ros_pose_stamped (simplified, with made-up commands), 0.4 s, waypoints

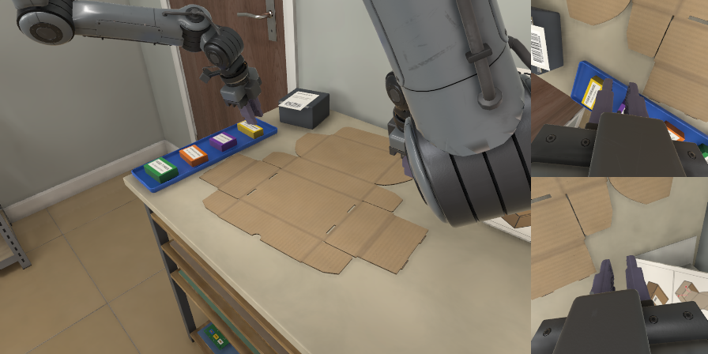R 471 -214 118, 34 0 -94, 94 -9 34, 20. L 471 216 118, 34 1 -94, -94 -8 -34, 20. Base. Camera -183 -434 560, 59 57 -57, 65 -76 -8
right_pose: {position: {x: 0.4710, y: -0.2140, z: 0.1178}, orientation: {x: 0.726, y: 0.666, z: 0.127, w: 0.116}}
right_gripper: {position: 0.0199}
left_pose: {position: {x: 0.4707, y: 0.2158, z: 0.1181}, orientation: {x: -0.725, y: 0.666, z: -0.126, w: 0.121}}
left_gripper: {position: 0.0196}
base: {forward: 0.0000, left: 0.0000, turn_left: 0.000}

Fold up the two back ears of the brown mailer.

right_pose: {position: {x: 0.4789, y: -0.2152, z: 0.0567}, orientation: {x: 0.703, y: 0.709, z: 0.029, w: 0.059}}
left_pose: {position: {x: 0.4798, y: 0.2152, z: 0.0569}, orientation: {x: -0.700, y: 0.712, z: -0.029, w: 0.058}}
